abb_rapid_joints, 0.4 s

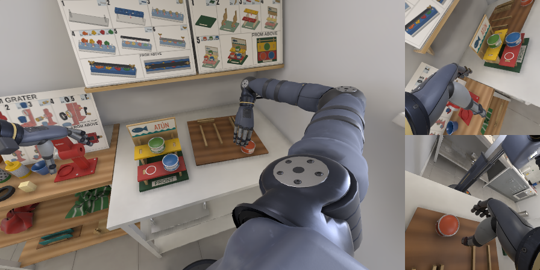R joints 57 89 -70 81 119 -102 -137, 324 -537 103, 5 4 -100, -61 79 0, 71, tips 15 3 124, 21 90 125, 4 90 125, -13 90 122, -28 92 108. L joints 80 23 -68 78 88 -70 -18, 607 16 213, 0 0 -100, -37 93 0, 96, tips 15 12 123, 21 -106 124, 4 -106 125, -13 -107 122, -28 -104 102. Torso joints 736. Base. Head -45 44. Camera 108 -59 591, 51 -51 -70, -71 -71 0
T_ROB_R: MoveAbsJ [57.2,88.9,-70.4,80.9,119.3,-102.0,-137.2], vmax, fine, tool0;
T_ROB_R: g_MoveTo 71.2;
T_ROB_R: Set_thumb [14.6,3.5,124.5];
T_ROB_R: Set_index [20.9,89.6,125.5];
T_ROB_R: Set_middle [3.5,89.9,125.4];
T_ROB_R: Set_ring [-12.5,90.4,121.7];
T_ROB_R: Set_little [-27.7,91.9,108.3];
T_ROB_L: MoveAbsJ [79.9,23.3,-67.7,77.6,87.6,-70.2,-17.8], vmax, fine, tool0;
T_ROB_L: g_MoveTo 96.0;
T_ROB_L: Set_thumb [15.1,12.0,123.1];
T_ROB_L: Set_index [21.1,-105.7,124.2];
T_ROB_L: Set_middle [4.0,-106.2,125.3];
T_ROB_L: Set_ring [-12.5,-106.9,121.5];
T_ROB_L: Set_little [-28.1,-104.4,102.2];
Set_torso [736.1];
Set_base [0.0,0.0,0.0];
Set_head [-45.1,44.1];

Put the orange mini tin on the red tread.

T_ROB_R: MoveAbsJ [54.4,88.3,-72.2,75.9,114.9,-103.1,-145.0], vmax, fine, tool0;
T_ROB_R: g_MoveTo 71.5;
T_ROB_R: Set_thumb [14.7,3.1,124.4];
T_ROB_R: Set_index [20.9,89.2,125.6];
T_ROB_R: Set_middle [3.6,89.5,125.5];
T_ROB_R: Set_ring [-12.5,90.1,121.9];
T_ROB_R: Set_little [-27.6,91.3,108.8];
Set_base [0.0,-0.1,0.0];
